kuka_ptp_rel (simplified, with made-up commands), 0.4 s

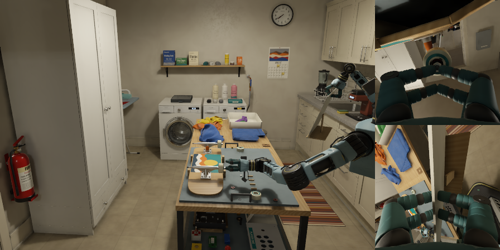R joints 118 67 -70 80 -85 111 -1, 483 -418 410, 42 13 -90, -86 -27 -44, 0, tips 19 -7 107, 19 5 107, -19 6 107, -19 -7 108. L joints 42 57 -63 95 -27 -80 -3, 607 463 126, 70 71 0, -69 68 27, 3, tips 19 9 109, 19 -10 109, -19 -6 107, -19 5 107. Torso joints 689. Base. Camera -370 1493 738, 75 -60 -26, -63 -78 -1

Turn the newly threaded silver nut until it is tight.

R: PTP_REL {A1 0.04, A2 0.07, A3 0.04, A4 0.13, A5 0.04, A6 0.05, A7 0.08}
L: PTP_REL {A1 6.09, A2 -1.25, A3 -9.18, A4 -3.07, A5 1.70, A6 -0.91, A7 -43.36}
L: GRIP(0.0)
